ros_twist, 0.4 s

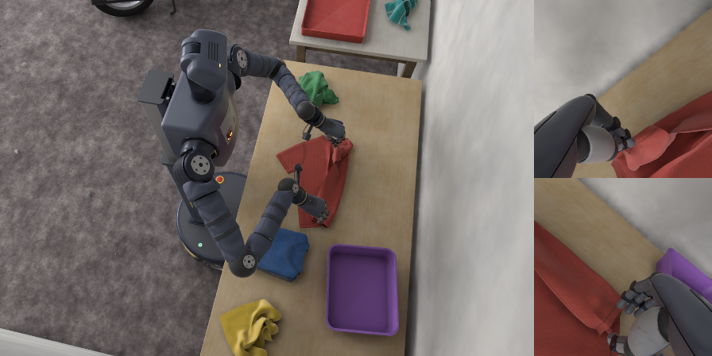R 465 -134 852, 0 0 -100, 100 -1 0, 35, tips 15 22 124, 21 72 125, 4 72 125, -12 72 121, -28 73 109. L 503 158 893, 18 -1 -98, -98 1 -18, 0, tips 12 -48 123, 21 -44 124, 2 -48 126, -12 -46 122, -28 -49 109. Base. Camera 454 -776 2382, -12 44 -89, 98 21 -2

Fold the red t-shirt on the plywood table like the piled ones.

right_twist: {linear: {x: -0.020, y: -0.012, z: 0.037}, angular: {x: 0.00, y: 0.00, z: 0.00}}
right_gripper: {position: 0.034}
right_thumb: {thumb_x: 0.000, thumb_y: 0.000, thumb_z: 0.000}
right_index: {index_x: 0.000, index_y: 0.000, index_z: 0.000}
right_middle: {middle_x: 0.000, middle_y: 0.000, middle_z: 0.000}
right_ring: {ring_x: 0.000, ring_y: 0.000, ring_z: 0.000}
right_little: {little_x: 0.000, little_y: 0.000, little_z: 0.000}
left_twist: {linear: {x: 0.000, y: 0.000, z: 0.000}, angular: {x: 0.00, y: 0.00, z: 0.00}}
left_gripper: {position: 0.000}
left_thumb: {thumb_x: 0.000, thumb_y: 0.000, thumb_z: 0.000}
left_index: {index_x: 0.000, index_y: 0.000, index_z: 0.000}
left_middle: {middle_x: 0.000, middle_y: 0.000, middle_z: 0.000}
left_ring: {ring_x: 0.000, ring_y: 0.000, ring_z: 0.000}
left_little: {little_x: 0.000, little_y: 0.000, little_z: 0.000}
cmd_vel: {linear: {x: 0.000, y: 0.000}, angular: {z: 0.000}}
